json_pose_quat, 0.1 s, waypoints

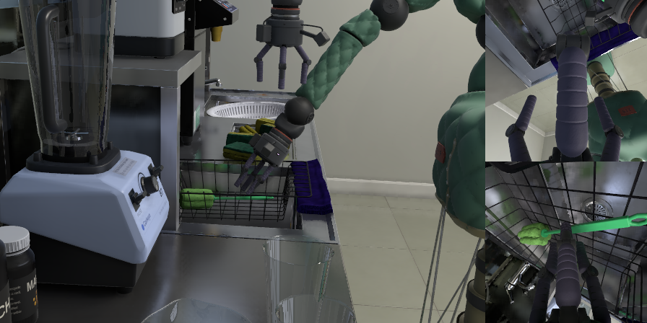R 661 -73 195, 54 27 -80, -73 -33 -60, 30. L 581 63 489, 0 0 -100, 0 -100 0, 102. Camera 587 1455 716, 5 -96 -28, -100 -7 4
{"right": {"position": [0.661, -0.073, 0.195], "rotation": [0.272, -0.798, 0.513, -0.164], "gripper": 0.030}, "left": {"position": [0.581, 0.063, 0.489], "rotation": [0.001, -1.000, 0.000, 0.001], "gripper": 0.102}}

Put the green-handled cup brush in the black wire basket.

{"right": {"position": [0.653, -0.077, 0.224], "rotation": [0.271, -0.798, 0.513, -0.164], "gripper": 0.037}, "left": {"position": [0.582, 0.062, 0.489], "rotation": [0.000, -1.000, 0.000, 0.000]}}
